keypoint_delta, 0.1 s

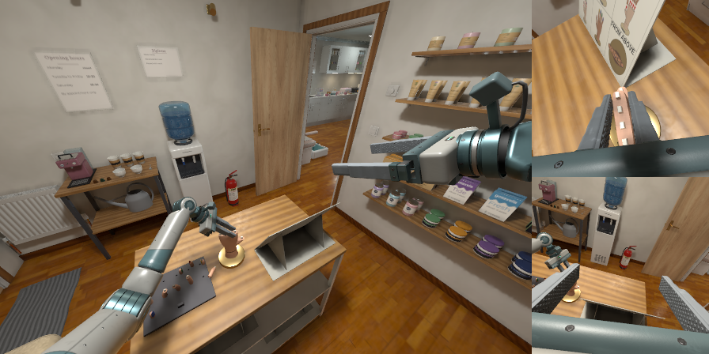R 211 171 367, -46 41 79, 83 -12 54, 128. L -158 657 583, 62 76 19, 16 11 -98, 25. Base. Camera 841, 0 52 86, 100 0 0

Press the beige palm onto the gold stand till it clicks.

R500500500500500500500500500 L500503501504502474497496523 B500500500
